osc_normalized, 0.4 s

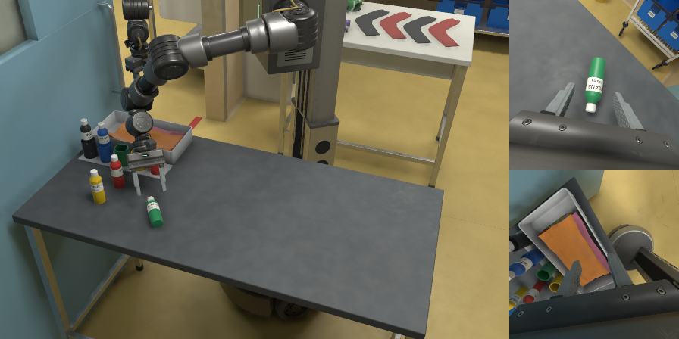R 494 -129 202, 0 0 -100, -81 -58 0, 46. L 543 305 73, -1 64 -77, 100 2 0, 66. Base. Camera 614 1632 1142, -23 -76 -61, -96 28 1

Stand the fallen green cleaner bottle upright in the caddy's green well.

[0.000, 0.000, 0.000, 0.000, 0.000, 0.000, 0.16, -0.001, 0.008, -0.033, 0.014, 0.000, 0.000, -0.13, 0.000, 0.000, 0.000]
